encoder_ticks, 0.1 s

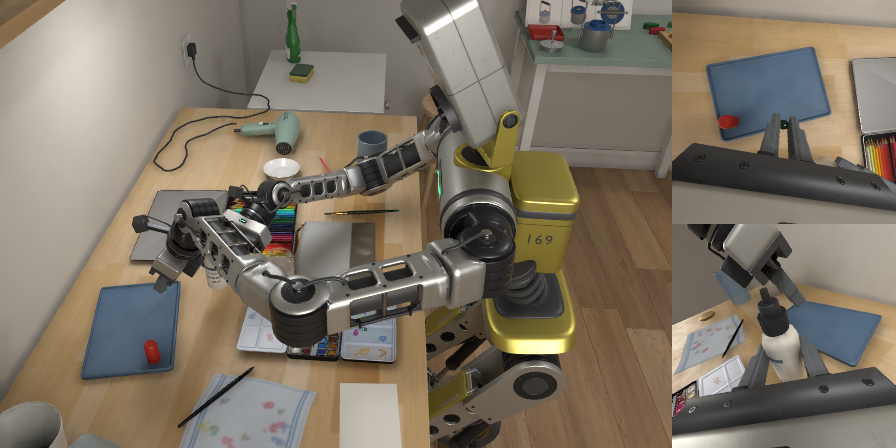R joints 42 22 -48 92 -111 37 -24, 548 47 101, 46 83 -31, 87 -49 0, 41. L joints 87 28 -86 77 68 -69 -140, 628 125 116, 48 -9 -87, -20 -98 -1, 12. Torso joints 300. Base. Camera 202 998 944, 8 -80 -60, -99 -10 0
2524,2298,1505,3095,780,2463,1778,41,3037,2371,1067,2921,2826,1268,451,12,300,0,0,2048

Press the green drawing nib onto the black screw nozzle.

2525,2298,1505,3096,778,2464,1780,30,3079,2367,1085,2991,2845,1200,502,7,300,0,0,2048
